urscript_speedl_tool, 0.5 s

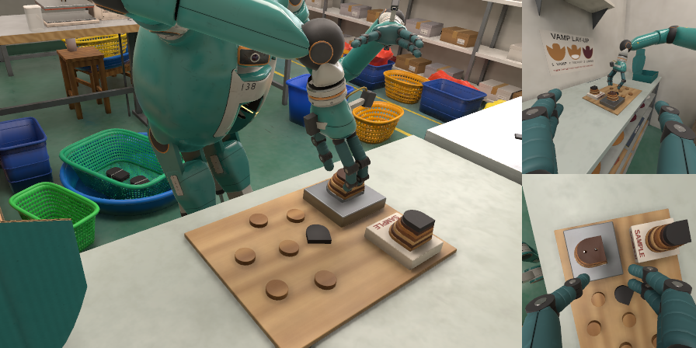R 159 375 629, 29 95 8, 45 -6 -89, 54, tips 0 -36 146, 12 35 146, -12 35 146. L 316 248 1018, -29 7 -95, -95 4 29, 126, tips 0 75 145, 12 -74 147, -12 -74 147. Base. Camera 482, 3 52 85, 100 -5 0

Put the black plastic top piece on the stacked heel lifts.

speedl(in_tool([-0.116, 0.063, 0.068, 0.00, -0.51, 0.73]), a=5) # right
rq_move(146) # right
set_thumb([0.000, 0.000, 0.000]) # right
set_index([0.000, 0.000, 0.000]) # right
set_middle([0.000, 0.000, 0.000]) # right
speedl(in_tool([0.000, 0.000, 0.000, 0.00, 0.00, 0.00]), a=5) # left
rq_move(0) # left
set_thumb([0.000, 0.000, 0.000]) # left
set_index([0.000, 0.000, 0.000]) # left
set_middle([0.000, 0.000, 0.000]) # left
set_base([0.000, 0.000, 0.000])
